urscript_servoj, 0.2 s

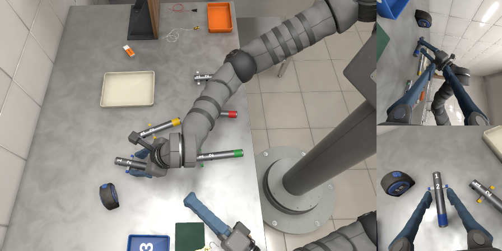R joints 56 14 -51 69 48 -111 -72, 743 -213 27, 48 -37 -80, -61 -79 0, 42. L joints 27 1 -6 81 -116 75 -1, 648 -21 128, 36 -93 0, 0 0 100, 22. Camera 694 93 801, -17 -42 -89, -91 42 -2
servoj([0.9783, 0.2487, -0.8815, 1.2019, 0.8367, -1.9323, -1.2621]) # right
rq_move(169) # right
servoj([0.4743, 0.0235, -0.1126, 1.4223, -2.0308, 1.3175, -0.0100]) # left
rq_move(209) # left

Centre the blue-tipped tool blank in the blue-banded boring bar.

servoj([0.9730, 0.2482, -0.8890, 1.1921, 0.8258, -1.9119, -1.2655]) # right
servoj([0.4745, 0.0233, -0.1125, 1.4215, -2.0300, 1.3178, -0.0109]) # left
